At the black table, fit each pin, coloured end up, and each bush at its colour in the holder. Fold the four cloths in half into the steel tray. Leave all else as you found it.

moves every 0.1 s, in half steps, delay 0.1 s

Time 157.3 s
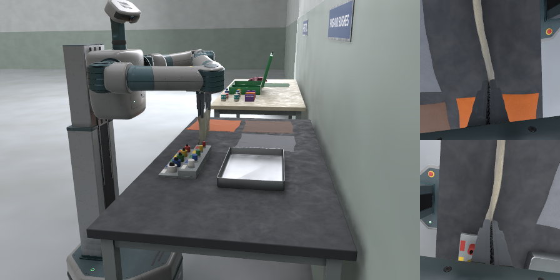C516 R489594690500600500599500484002e501539607 L497594740500600500401500516002e477533822

R516432494e495420490 L518430494e509466489
R516448494e493430493 L516448494
R512462497e495458494 L512462497
R506476497
R502488498
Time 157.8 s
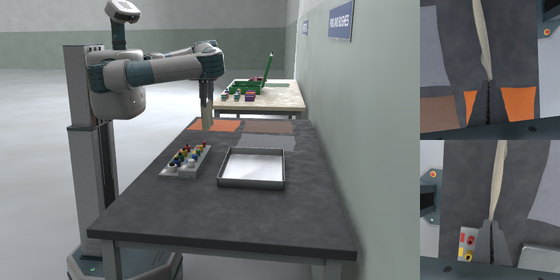C516 R492582690500600500599500484002e500525606 L500582739500600500401500516002e479527820

hold
hold
hold
hold
hold
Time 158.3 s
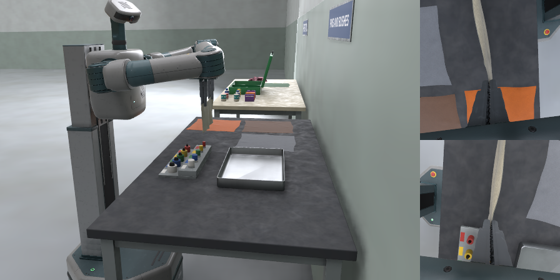C516 R493581690500600500599500484002e500524606 L501582739500600500401500516002e479526820

R498500496
hold
hold
hold
hold
hold
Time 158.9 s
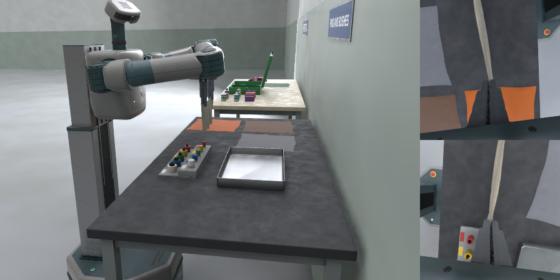C516 R493582690500600500599500484002e500525606 L501582739500600500401500516002e479526820

hold
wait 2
R501498492 L503498494
R507498485500500498500 L509498485
R517498472 L519496472500500498500
R528498459 L528496461
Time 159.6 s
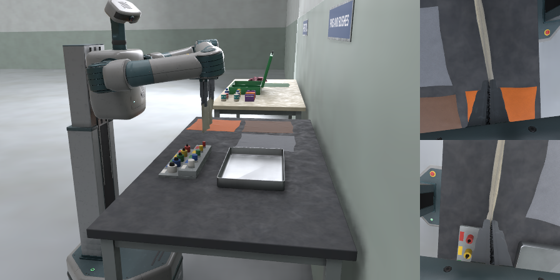C516 R493582689500600500599500484002e500525605 L502582738500600500401500516002e479526819

R539498446500500498500 L539496446500500496500
R550498433500500496500 L550498435500500496500
R561498420499500494500 L561498422499500494500
R568498411499500494500 L570498411499500494500
R573498405499500494500 L573498405499500494500
